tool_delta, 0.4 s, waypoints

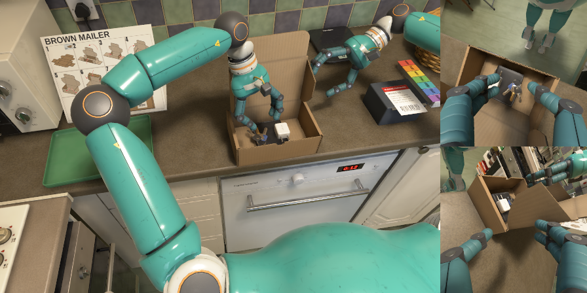R 255 529 632, -78 54 -33, -62 -73 27, 68, tips 0 -43 145, 12 42 147, -12 42 147. L 81 536 504, 32 93 -18, -87 21 -46, 44, tips 0 31 145, 12 -30 147, -12 -31 147. Base. Camera 1617, -4 79 62, 100 5 0

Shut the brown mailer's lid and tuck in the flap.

R444535541492506504501t500500500i500500500m500500500 L502519461520521479501t500500500i500499500m500500500 B500500500
